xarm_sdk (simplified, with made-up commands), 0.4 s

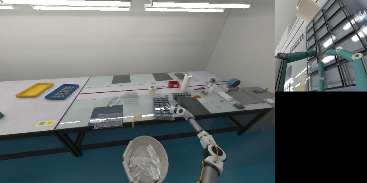R 627 -873 123, 81 -24 -53, -51 15 -85, 27, tips 0 -20 200, 17 9 199, -17 10 200. Base. Head -45 35. Camera 267 -74 943, 58 -58 -57, -70 -71 0
arm.set_servo_cartesian([626.6, -872.9, 122.8, -121.9, 0.1, -106.3])
arm.set_gripper_position(132)
arm.move_thumb(0.0, -19.9, 199.7)
arm.move_index(17.4, 9.5, 199.5)
arm.move_middle(-17.5, 9.9, 199.6)
base.move(0.0, 0.0, 0.0)
head.move(-44.8, 34.6)

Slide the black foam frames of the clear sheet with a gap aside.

arm.set_servo_cartesian([615.2, -861.2, 120.9, -122.0, 0.1, -106.3])
arm.set_gripper_position(141)
arm.move_index(18.6, 12.8, 200.1)
arm.move_middle(-17.7, 11.7, 199.6)
base.move(0.1, 0.0, 0.0)
